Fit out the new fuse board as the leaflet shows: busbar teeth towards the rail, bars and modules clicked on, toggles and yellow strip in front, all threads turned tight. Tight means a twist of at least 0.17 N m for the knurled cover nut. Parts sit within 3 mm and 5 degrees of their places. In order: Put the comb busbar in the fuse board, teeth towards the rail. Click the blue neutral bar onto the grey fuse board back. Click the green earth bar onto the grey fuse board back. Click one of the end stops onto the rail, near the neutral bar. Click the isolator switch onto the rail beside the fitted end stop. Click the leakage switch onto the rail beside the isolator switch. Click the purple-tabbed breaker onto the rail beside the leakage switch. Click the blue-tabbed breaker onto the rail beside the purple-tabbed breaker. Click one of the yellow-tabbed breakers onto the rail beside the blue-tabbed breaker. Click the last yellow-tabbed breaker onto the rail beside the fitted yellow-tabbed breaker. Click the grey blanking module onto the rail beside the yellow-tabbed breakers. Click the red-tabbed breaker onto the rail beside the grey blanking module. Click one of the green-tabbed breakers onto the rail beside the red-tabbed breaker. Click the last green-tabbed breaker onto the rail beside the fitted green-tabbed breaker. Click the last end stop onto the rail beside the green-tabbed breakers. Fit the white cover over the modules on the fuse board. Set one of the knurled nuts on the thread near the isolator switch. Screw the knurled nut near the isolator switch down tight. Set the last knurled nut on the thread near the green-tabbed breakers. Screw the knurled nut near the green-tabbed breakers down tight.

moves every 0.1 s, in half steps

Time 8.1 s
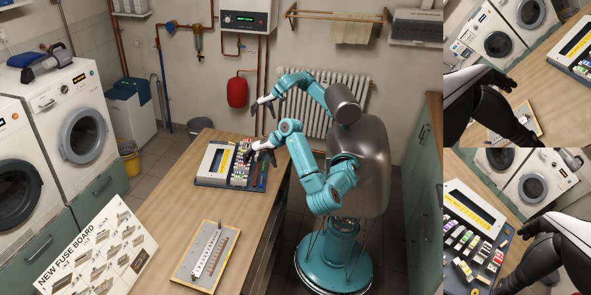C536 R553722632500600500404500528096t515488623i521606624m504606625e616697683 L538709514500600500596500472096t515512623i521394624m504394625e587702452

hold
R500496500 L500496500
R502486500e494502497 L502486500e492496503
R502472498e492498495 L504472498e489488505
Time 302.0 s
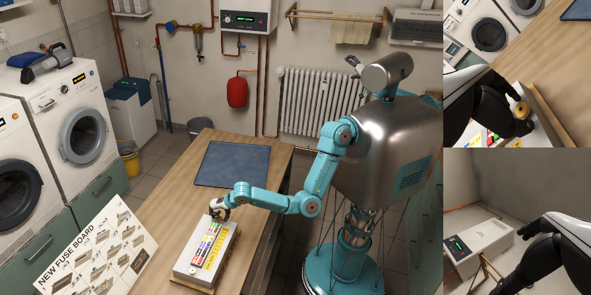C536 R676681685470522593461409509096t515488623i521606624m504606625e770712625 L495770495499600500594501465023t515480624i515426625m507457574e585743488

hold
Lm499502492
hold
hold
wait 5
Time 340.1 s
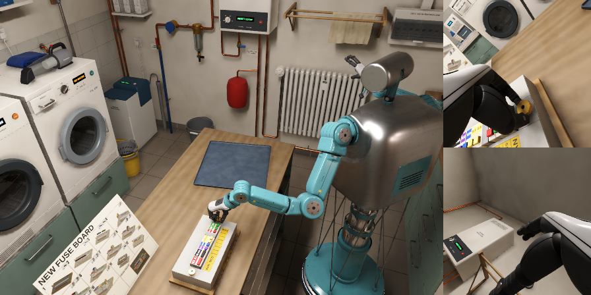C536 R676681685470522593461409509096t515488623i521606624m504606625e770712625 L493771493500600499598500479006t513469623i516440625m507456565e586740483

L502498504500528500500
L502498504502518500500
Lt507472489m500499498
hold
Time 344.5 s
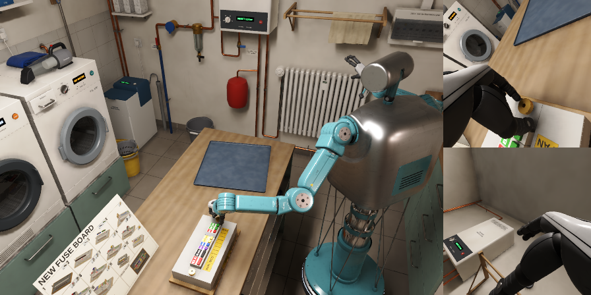C536 R676681685470522593461409509096t515488623i521606624m504606625e770712625 L492770493499600500553500415022t516478624i515426625m507456569e573727478

L500500500
Lt498502501
Lm500500501
hold
Lm500500501
hold
Lt498502500
hold
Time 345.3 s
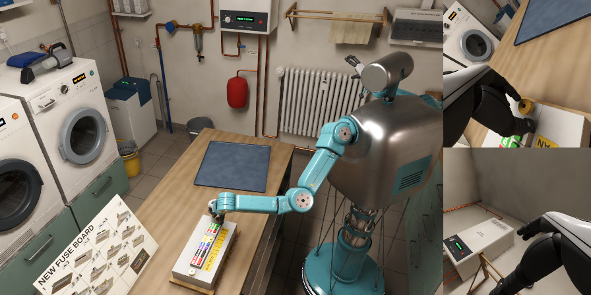C536 R676681685470522593461409509096t515488623i521606624m504606625e770712625 L492770493499600500553500415023t516479625i515426625m506457574e573727478

L506502503500480496500
L513504505501448494500
L513502505500426498500t500501500
L508500503500420500500t501499500
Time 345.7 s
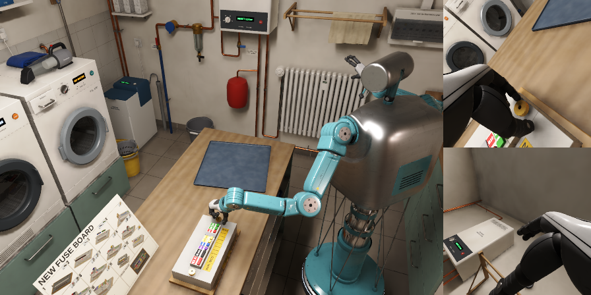C536 R676681685470522593461409509096t515488623i521606624m504606625e770712625 L494771494502600499582498443024t514481625i515426625m506457574e580732477

L502502502500418500500
L500502502500418500500e527542533
L500500500500418500500
L500500500500418500500
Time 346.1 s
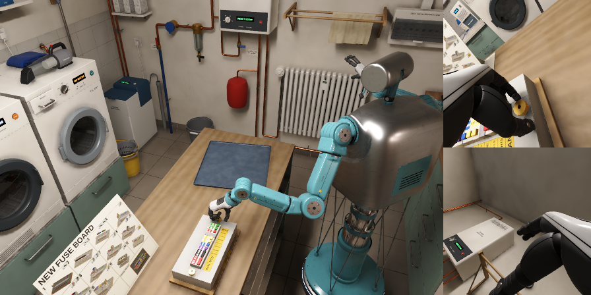C536 R676681685470522593461409509096t515488623i521606624m504606625e770712625 L495771494502600500600498500023t515480625i515426625m506457574e586741483

L498500500500438500500
L500500500498472500500
L500500500498494500500
hold
Lt500498499
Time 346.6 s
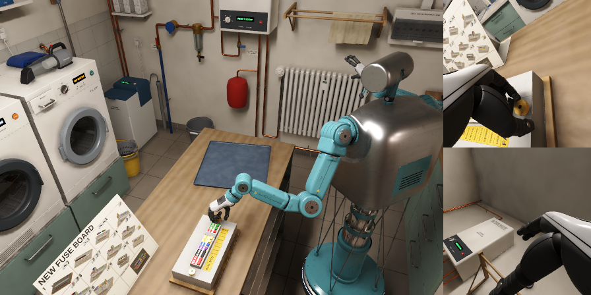C536 R676681685470522593461409509096t515488623i521606624m504606625e770712625 L494771494501600500598499521023t515480625i515426625m506457574e586744488

L498500500t500494499i500504500
L494500497500500502500t500495500
L492500497i500504500
Lt500497500i500504500
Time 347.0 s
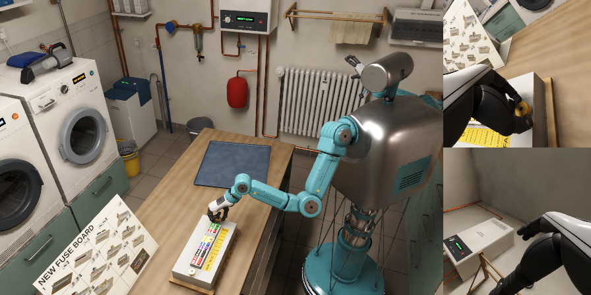C536 R676681685470522593461409509096t515488623i521606624m504606625e770712625 L493771494500600500598500521016t515475624i515430625m506457574e586744488

Lt500496500i500504500
Lt500496500i500504500
Lt500501500i500504500
Li500504500
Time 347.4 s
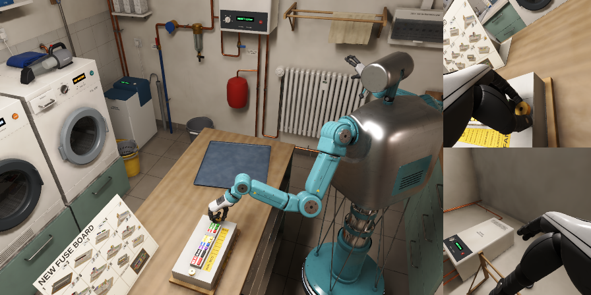C536 R676681685470522593461409509096t515488623i521606624m504606625e770712625 L493771494500600500598500520013t515474625i516434625m506457574e585743488

Li500504500
Li500505500
Li500505500
Lt500499500i499501500
L502500500500506500500t501491498i501508497m500500499
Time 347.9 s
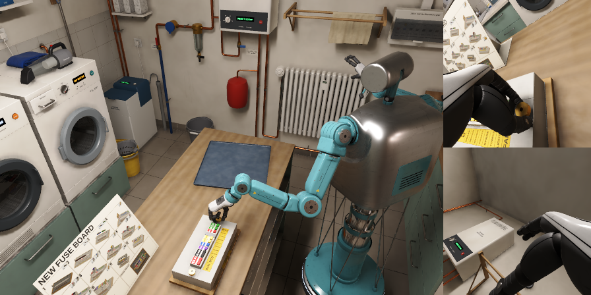C536 R676681685470522593461409509096t515488623i521606624m504606625e770712625 L493771494500600500598500520012t515474624i515438626m506457574e585743488

L502500500500518500500t502479494i503519492m500500497
L500500500500526500500t503470489i505528487
L500500500500528500500i506529486m500500497
L500498498500528500500t503471489m500500497
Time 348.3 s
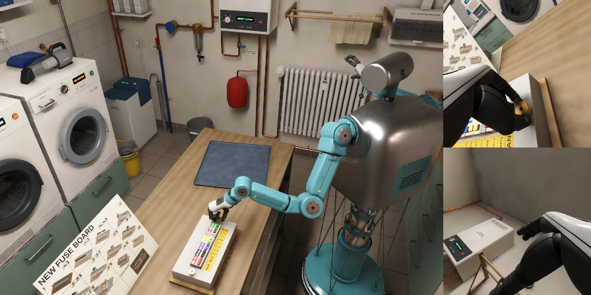C536 R676681685470522593461409509096t515488623i521606624m504606625e770712625 L493771494500600500600500502008t515471624i516439625m506456571e586742485

L500498498500528500500m500500497
L500500498500528500500m500500497
L500500500500528502500t502472489m500500497
L500498498500528500500
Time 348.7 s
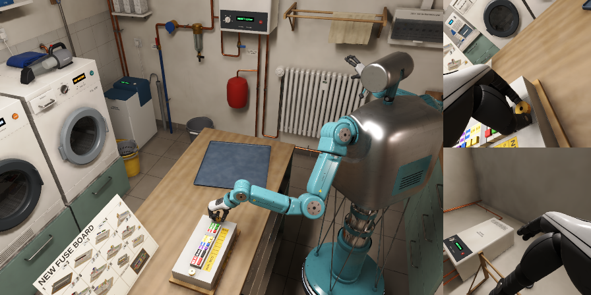C536 R676681685470522593461409509096t515488623i521606624m504606625e770712625 L493771494500600500598500481008t516471624i515439625m506456567e586739481

L500498498500528500500m500500497
L500500498500520500500
L500498498500510500500t501472489m500500497
hold
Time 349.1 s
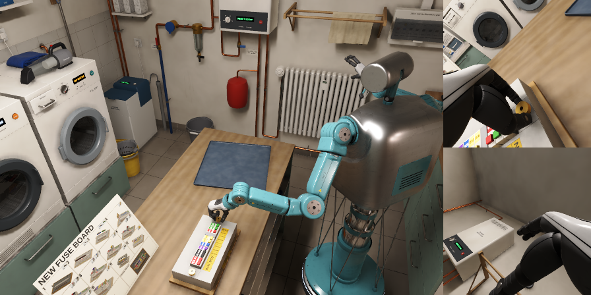C536 R676681685470522593461409509096t515488623i521606624m504606625e770712625 L493771494500600500595500469008t516471624i515439625m506456564e585737479

hold
L500500498500512500500m500499499
L500500498500524500500
L500500498500530500500
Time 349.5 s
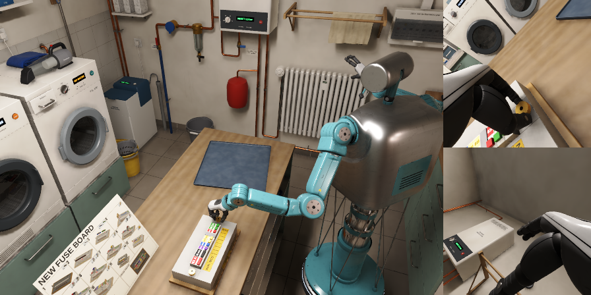C536 R676681685470522593461409509096t515488623i521606624m504606625e770712625 L493771494500600500591500458008t516471624i515439625m506455563e584736478

L500498498500532500500
L500498498500532500500
L500500498500528500500
L500500498500518500500
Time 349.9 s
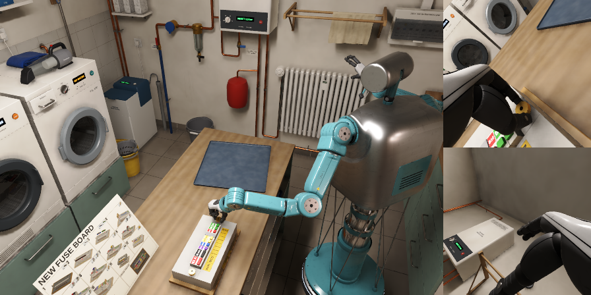C536 R676681685470522593461409509096t515488623i521606624m504606625e770712625 L493771494500600500580500439008t516471624i515439625m506455563e581733477

hold
hold
L500498498500512500500
L500500498500526500500
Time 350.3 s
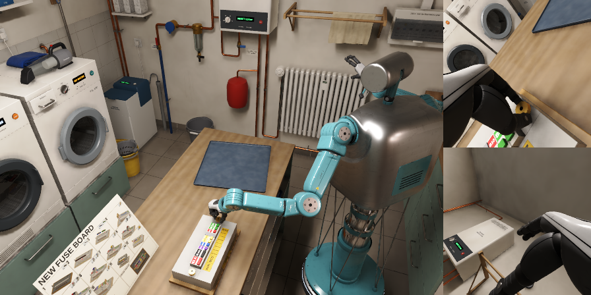C536 R676681685470522593461409509096t515488623i521606624m504606625e770712625 L493771494500600500575501433008t516471624i515439625m506455563e580732476

L500500498500530500500
L500498498498530500500
L500500498498532500500
L500500498500530498500
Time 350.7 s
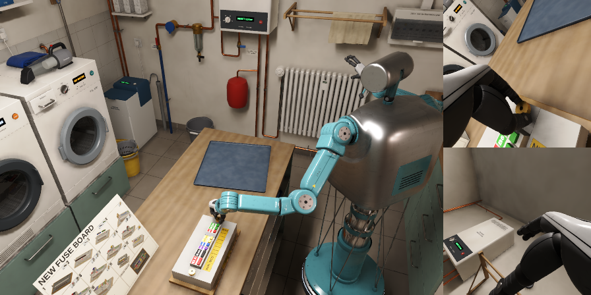C536 R676681685470522593461409509096t515488623i521606624m504606625e770712625 L493771494500600500557500418008t516470624i515439625m506455563e575728476

L500498498500518498500
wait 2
Lt500479493i504523491
Lt500493498i502508498
Lt500501500i500499500
hold
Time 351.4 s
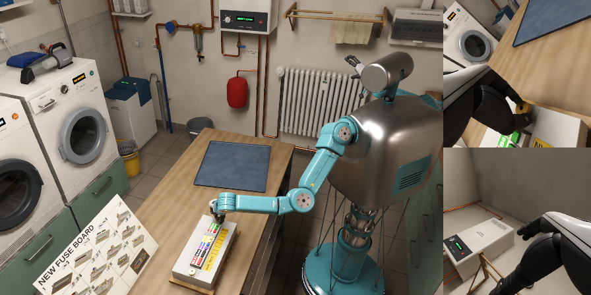C536 R676681685470522593461409509096t515488623i521606624m504606625e770712625 L493771494500600500553500415011t516472624i516437626m506455563e573726477

L500500498t500502500i500499499
Lt500503500i500499500
Lt500506500i500495500m500500502
Lt500507500i500491500m500500504
Lt499505501i500491500m500501504
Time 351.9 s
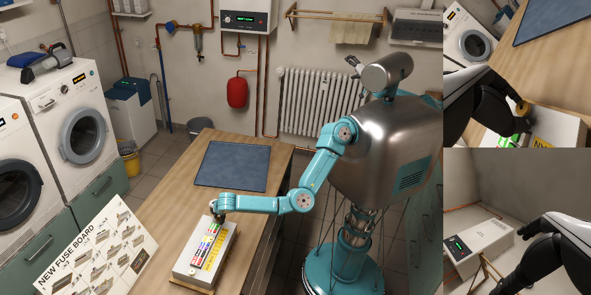C536 R676681685470522593461409509096t515488623i521606624m504606625e770712625 L493771494500600500553500415018t516477624i515431625m506455565e573726477

Li500495500m500500506
Lm500500506
Lm500500506
Lm500501504
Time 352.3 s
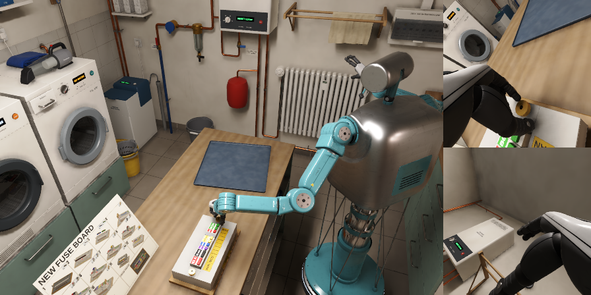C536 R676681685470522593461409509096t515488623i521606624m504606625e770712625 L493771494500600500553500415023t515480625i515426625m506456572e573726477

hold
hold
L500500500500468500500
L500500500500434500500
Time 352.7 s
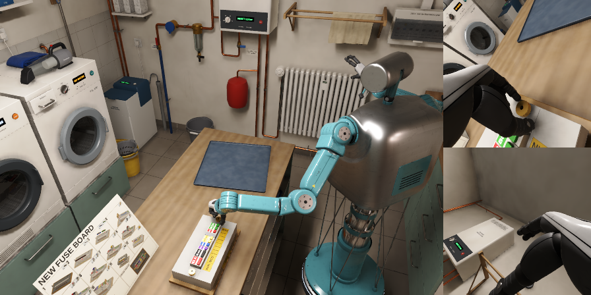C536 R676681685470522593461409509096t515488623i521606624m504606625e770712625 L493771494501600500566500425023t515479625i515426625m506457574e575728476

L502500500500418502500
L502500500500418502500
L500500502500418500500e533540526
L500500502502418500500
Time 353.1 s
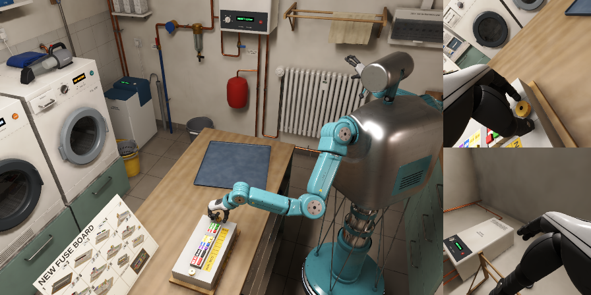C536 R676681685470522593461409509096t515488623i521606624m504606625e770712625 L493770494500600500597500476023t515479625i515426625m506457574e585736478

L500500500502418500500
L500500500500424500500
L498500500498452500500
L500500500498482500500
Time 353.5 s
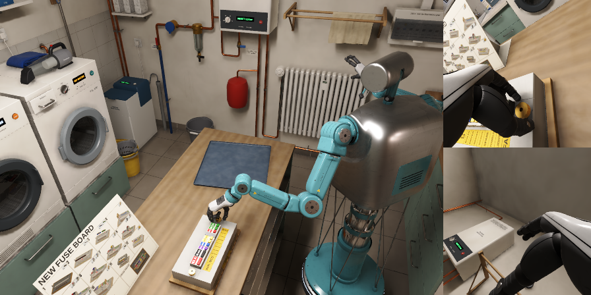C536 R676681685470522593461409509096t515488623i521606624m504606625e770712625 L493770494500600500598500520023t515479625i515426625m506457574e586742486

L500500498500496500500
hold
Lt500496500i500503500
Lt500494500i500505500
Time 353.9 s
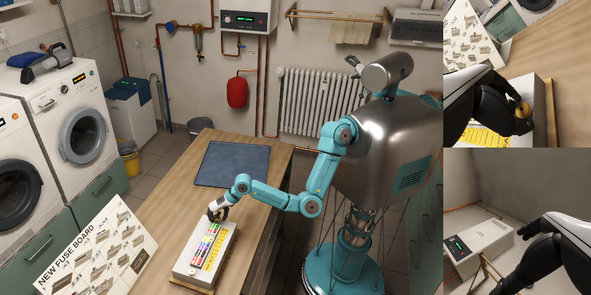C536 R676681685470522593461409509096t515488623i521606624m504606625e770712625 L493770494500600500598500521021t515478625i515427625m506457574e586743487

L500502500t500494500
Lt500494500i500505500
Lt500494500i500505500
Lt500500499i500505500
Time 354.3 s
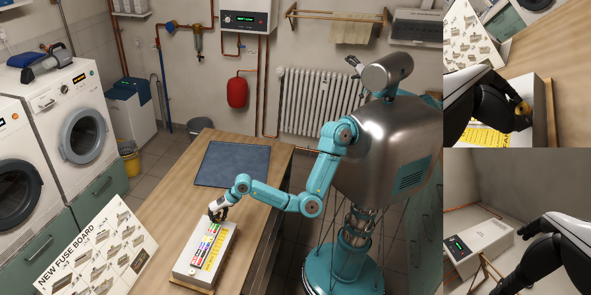C536 R676681685470522593461409509096t515488623i521606624m504606625e770712625 L493770494500600500598500521013t515473625i516433626m506457574e586743487

L500500500i500505500
Lt500501499i500505500
Li500506500
Lt500493499i500506498
Lt502482495i503517493m500500497
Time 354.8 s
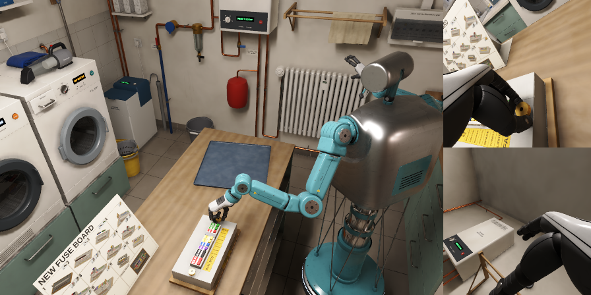C536 R676681685470522593461409509096t515488623i521606624m504606625e770712625 L493770494500600500598500521011t515473624i515438626m506457574e586743487

Lt503471490i505527487
L500500500500502500500t503477493i504522491m500500497
L500500502500512500500t502483495i502517494m500500497
L500498502500522500500t502485496i502515495m500500497
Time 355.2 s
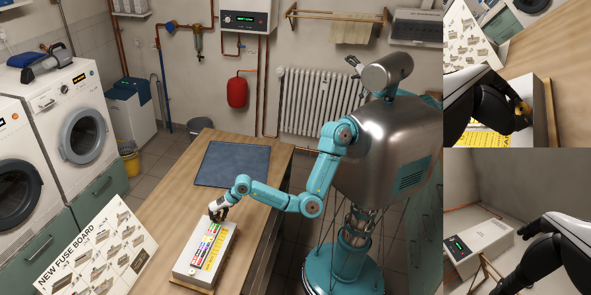C536 R676681685470522593461409509096t515488623i521606624m504606625e770712625 L493771494500600500599500515009t515472624i516438625m506456570e586742486

L502500500500526500500t502488497i501512496m500500497
L500500500500528500500t502487497m500500497
L500500500500528500500i502513495m500500497
L500500500500528500500
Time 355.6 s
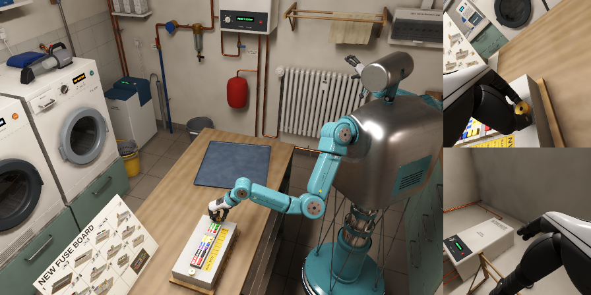C536 R676681685470522593461409509096t515488623i521606624m504606625e770712625 L493771494500600500600500494009t517471624i515438625m507456566e587740482

L500500498500528500500t500486496i503515495m500500497
L500500500500528500500
L500500500500528500500t499485495i503516495m500499498
L500500500500526500500t499484495i502517494
